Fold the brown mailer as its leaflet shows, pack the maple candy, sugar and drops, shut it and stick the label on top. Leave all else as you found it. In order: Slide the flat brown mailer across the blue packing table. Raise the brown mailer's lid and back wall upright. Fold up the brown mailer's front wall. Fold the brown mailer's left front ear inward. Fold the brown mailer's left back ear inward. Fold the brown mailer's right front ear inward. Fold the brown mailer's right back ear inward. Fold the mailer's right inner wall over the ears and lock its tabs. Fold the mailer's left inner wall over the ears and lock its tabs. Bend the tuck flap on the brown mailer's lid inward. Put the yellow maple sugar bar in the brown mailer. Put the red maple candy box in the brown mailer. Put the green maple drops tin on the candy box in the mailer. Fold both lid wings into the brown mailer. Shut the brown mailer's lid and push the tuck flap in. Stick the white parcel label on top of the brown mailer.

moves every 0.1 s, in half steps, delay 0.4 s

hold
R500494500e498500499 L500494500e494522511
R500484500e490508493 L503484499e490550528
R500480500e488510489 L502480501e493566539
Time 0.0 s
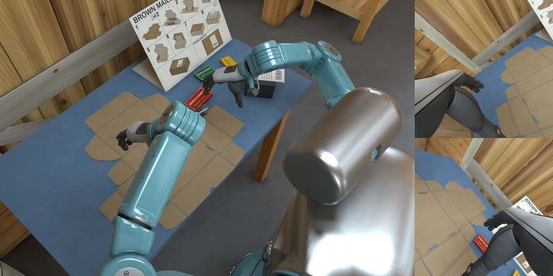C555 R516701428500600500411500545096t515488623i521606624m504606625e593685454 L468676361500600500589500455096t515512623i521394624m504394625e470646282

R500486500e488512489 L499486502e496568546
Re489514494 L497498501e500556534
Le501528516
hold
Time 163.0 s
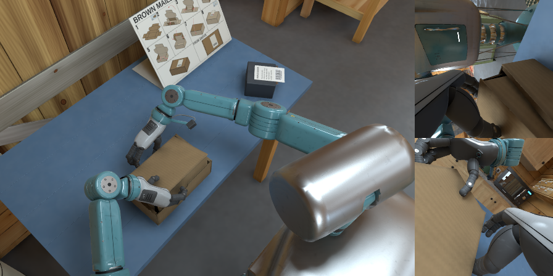C555 R456734393483597483432476431060t514509624i522584625m504584626e546690398 L477726364528567569411491545071t511498624i521412626m504413626e458709280

Rt501506500i500494500m500497500 L501518498t508502500
Rt501508499i499493499m500497499 L501516498t508501500
Rt501506500i500496500 L499512497
Rt501502500i500499500m500500499 Lt508499501
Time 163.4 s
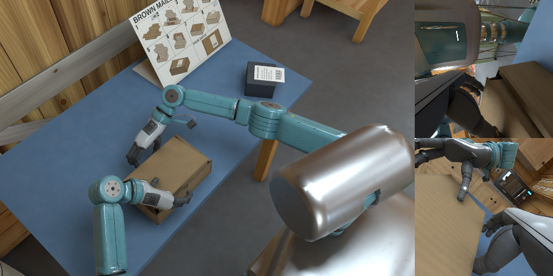C555 R457734393483597483432476431060t515510625i521585626m504584626e546690398 L479729363529567569410493544088t513507624i521404626m504404626e459712278

R500502500t501499500i500502500m500501500 L498506499t508498501
Rt501498500m500502501
Rt501497500i500503500 Lt508498501
R499496502t501503500i500495500m500495500 L501500498t505497501i500501500m501502500
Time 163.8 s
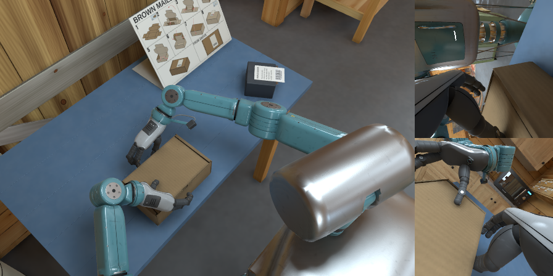C555 R456734393483597483432476431050t515515624i521579625m504581625e545690398 L479731363529567569410494544089t514508624i521404626m504404626e460713278

R498476512t502516498i500487499m500490499 L497480496497496496500t502491501i500507500m501508500
R500454525t503530493i500478496m500486497 L493460496494494495500t501488500i500510500m500511500
R521434538504502502500t504538488i500474493m500484496 L492460503491486491500t499490500i500510500m500512500
R545430548509502505500t503529489i500479494m500485497 L493474510487476486500t499491499i500510499m500512499
R545454539512504507500t498482506i500511504m500503503e566494560 L494486511486478488500t499490500i500510500m500512500
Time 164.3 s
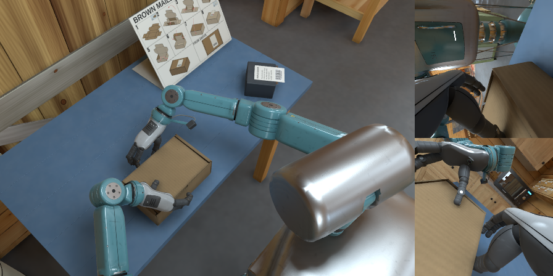C555 R456734393483597483432476431052t514514624i521581625m504582625e546690398 L479731363529567569410493544088t514506624i521404626m504404626e460713278

R521482516 L497494505492488494500t500490500i501511500m500512500
Lt500489500i501511500m500505500
L498502499t500490500i500505500m500505500
Ri500502500 Lt500501500m500502500
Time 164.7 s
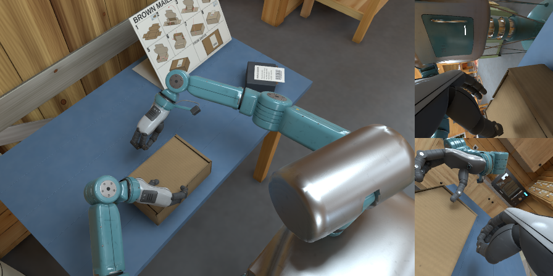C555 R461722400481597486432477431000t518548616i521556621m504564622e551686405 L477725363526569567406501534062t515494625i521416626m504418626e458711278

Lt501490498i499509498m500507499
L500500500t500497500i500503500m500501500
Lt500495500i500501500
Lt500491498i500504499m500502499
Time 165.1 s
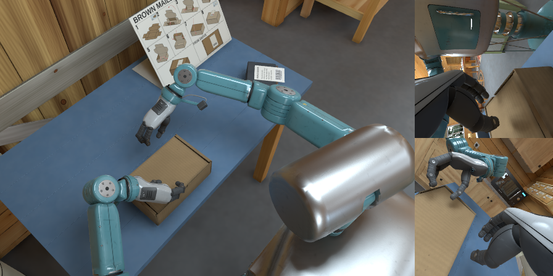C555 R463720402480597489431478431032t515524625i521570626m504571626e555685409 L477724364524571566404505529038t515481625i521429625m504428625e458710278

R498500499496500498500 L503500499502502501500t500499500i500499500m500499500
R493500496495498497500 L504502497504504502500
R504498505504500502500 L499500502498496499500
R525498518519504512500 L494494508489484492500
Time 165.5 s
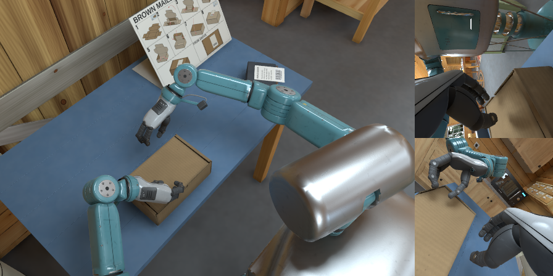C555 R463720402480597489431478431034t515523625i521571626m504572626e555685409 L477724364524571566405505529030t516476624i521432625m504431625e458710278

R539502529531508519500 L491488513484474487500
R539504529533508519500 L490488515483470484500i500499500
R536504526533508519500 L488490514483470484500
R536506526533508519500 L488490514483470484500
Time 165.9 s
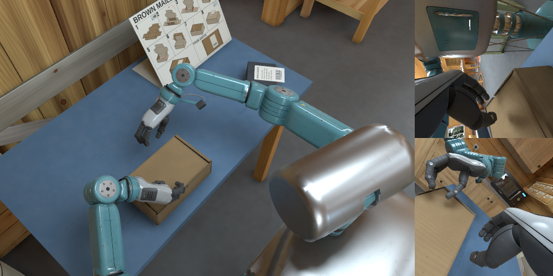C555 R463720402480597489431478431034t515523625i521571626m504572626e554685408 L477724364524571567405505529029t515475624i521432625m504431625e458711278

R536506526533510519500 L490488515483472484500
R534508525533510519500 L490488515483472484500
R533508527533508519500 L490490515482470486500
R535508528533508519500 L490490515482470486500
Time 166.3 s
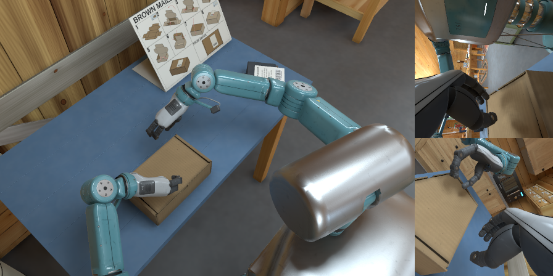C555 R470720409467594512430484430034t515523625i521571626m504572626e571689417 L475722366519576562402517508030t515475624i521431625m504431625e458710278

R535508528533508519500 L490490515483472484500
R533508527533508519500 L488490514483472484500
R533508528534508520500 L488490514482470486500
R533508528534508520500 L488490514482470486500
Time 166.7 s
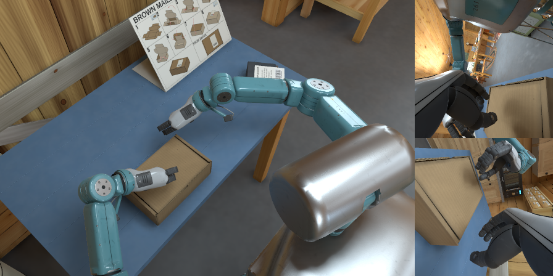C555 R477721416455582536427490432034t515523625i521571626m504572626e585691421 L472720369515582555405528485030t515475624i521431625m504431625e458710279

R537510529534508520500 L490488515483470484500
R539510529535508519500 L488488514483472484500
R549510531535506519500 L488490514483472484500
R558508531535502519500 L487492516482470486500
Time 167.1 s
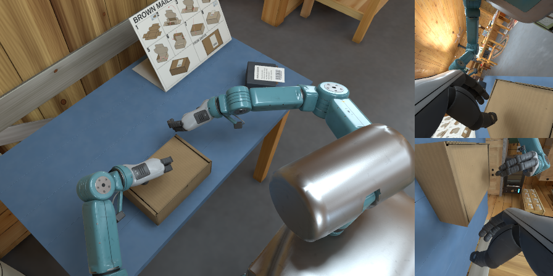C555 R484722423447563557424495435034t515523625i521571626m504572626e597695421 L470718372513587548414534461030t515475624i521431625m504431625e457708279

R572506531536500517500 L490490515482470486500
R581506531537496515500 L490488515482472486500
R586506530537494515500 L491492513486476488500
R586506530535494514500 L493494510489482490500
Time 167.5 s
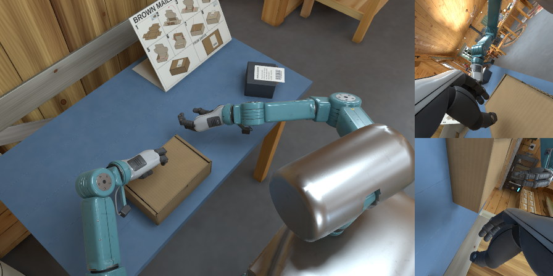C555 R492723429443539572421500438034t515523625i521571626m504572626e609702417 L467716375514591539429537440030t515475624i521431625m504431625e457707280

R589508529536494512500 L495496504494488495500
R592510531536494512500
R600510533538494509500
R607510529539494503500
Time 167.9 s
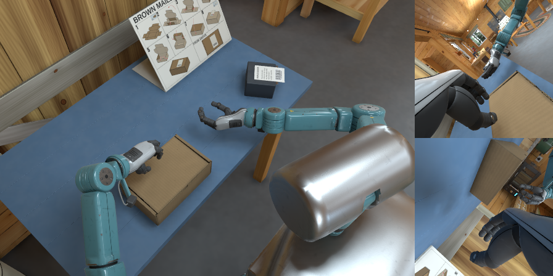C555 R508723436438512578422506437034t515523625i521571626m504572626e628706409 L465714378516594531447535423030t515475624i521431625m504431625e456704282

R608510523539494495500
R607508516536494487500
R604506512534494482500
R603506511534494479500
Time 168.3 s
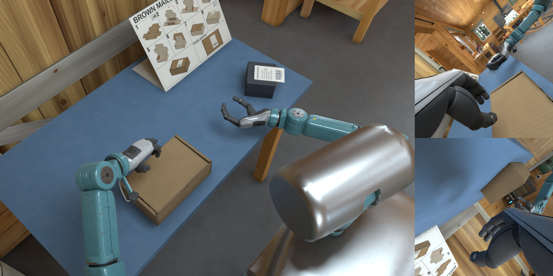C555 R528724442434487574425517436034t515523625i521571626m504572626e642715392 L464714378517594529452534419030t515475624i521431625m504431625e456704282

R603506511533494481500
R601506510533494481500
R601506510534494479500
R597506513534494479500
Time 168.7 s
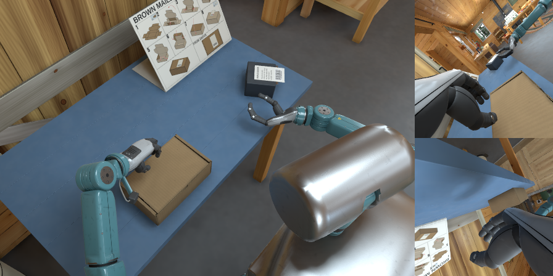C555 R550725445428474564431539439034t515523625i521571626m504572626e653712381 L464714378517594529452534419030t515475624i521431625m504431625e456704282

R587506519531494480500
R573506529531492480500
R554508544530490477500
R535510557530490477500
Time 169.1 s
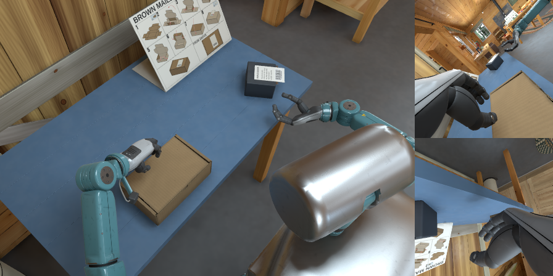C555 R571726447420472554443563448034t515523625i521571626m504572626e661706374 L464714378517594529452534419030t515475624i521431625m504431625e456704282

R520510565528490476500
R511512569526488476500
R505512573526488476500
R505512573526488476500
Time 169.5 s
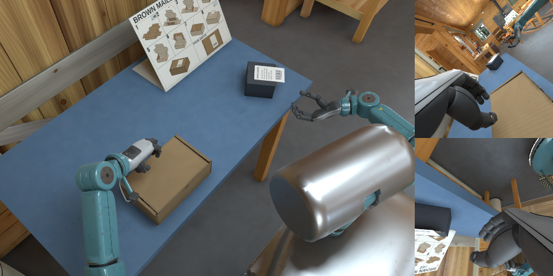C555 R587728452413475542457582461034t515523625i521571626m504572626e663703374 L465714378517594529452534419030t515475624i521431625m504431625e456704282

R505512573527488474500
R505512573527490474500
R506510566524490476500
R506508557522492480500
